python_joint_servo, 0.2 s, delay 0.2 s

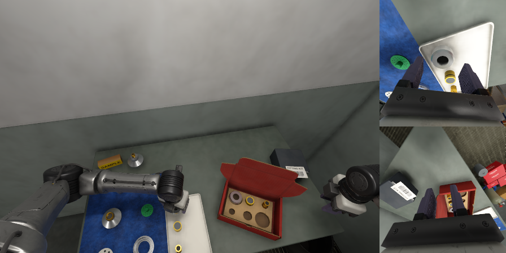R joints 79 28 -92 70 83 -80 -64, 635 -189 184, 0 0 -100, -96 -30 0, 30. L joints 24 47 -53 120 46 -94 75, 364 226 63, 1 0 -100, 30 -95 0, 71. Torso joints 441. Base. Camera 222 47 768, 52 40 -76, 61 -79 0
right.servo_j([1.382, 0.493, -1.598, 1.228, 1.454, -1.404, -1.125])
right.gripper.move(0.030)
left.servo_j([0.421, 0.816, -0.933, 2.100, 0.806, -1.632, 1.314])
left.gripper.move(0.071)
torso.move(0.441)
base.move(0.000, 0.000, 0.000)

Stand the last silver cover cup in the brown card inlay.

left.servo_j([0.398, 0.797, -0.951, 2.038, 0.772, -1.582, 1.287])
left.gripper.move(0.063)
